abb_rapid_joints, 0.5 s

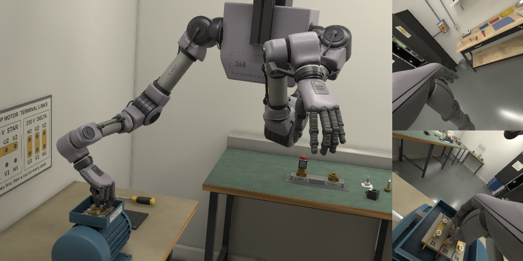R joints 9 30 76 65 -98 -106, 380 -397 218, 0 0 -100, -18 98 0, 12, tips 15 33 125, 22 60 125, 5 60 125, -11 40 66, -27 38 59. L joints 42 -13 102 -36 -110 20, 564 263 599, 0 0 -100, -80 -61 0, 96, tips 15 12 123, 26 -105 124, 5 -106 125, -16 -106 122, -40 -102 103. Torso joints 719. Base. Camera 1638 436 883, -89 -37 -26, -40 91 7
T_ROB_R: MoveAbsJ [9.4,29.8,75.7,64.9,-98.0,-106.0], vmax, fine, tool0;
T_ROB_R: g_MoveTo 12.1;
T_ROB_R: Set_thumb [15.3,33.1,124.8];
T_ROB_R: Set_index [21.6,60.4,125.3];
T_ROB_R: Set_middle [5.0,60.0,125.4];
T_ROB_R: Set_ring [-11.3,39.9,65.7];
T_ROB_R: Set_little [-27.1,37.7,59.2];
T_ROB_L: MoveAbsJ [41.7,-12.8,102.0,-36.4,-109.7,20.2], vmax, fine, tool0;
T_ROB_L: g_MoveTo 96.0;
T_ROB_L: Set_thumb [15.0,12.0,123.1];
T_ROB_L: Set_index [25.9,-105.4,124.4];
T_ROB_L: Set_middle [5.0,-106.2,125.3];
T_ROB_L: Set_ring [-16.1,-106.3,121.7];
T_ROB_L: Set_little [-39.7,-102.0,103.2];
Set_torso [719.0];
Set_base [0.0,0.0,0.0];

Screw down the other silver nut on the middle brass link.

T_ROB_R: MoveAbsJ [9.8,29.5,75.0,64.5,-98.2,-106.7], vmax, fine, tool0;
T_ROB_R: g_MoveTo 0.0;
T_ROB_R: Set_thumb [16.0,45.0,122.3];
T_ROB_R: Set_index [21.3,53.8,124.7];
T_ROB_R: Set_middle [5.0,53.0,123.8];
T_ROB_R: Set_ring [-11.4,39.9,65.8];
T_ROB_R: Set_little [-27.2,37.1,58.6];
T_ROB_L: MoveAbsJ [41.7,-12.8,102.0,-36.3,-109.7,20.2], vmax, fine, tool0;
Set_base [-0.1,0.0,0.0];
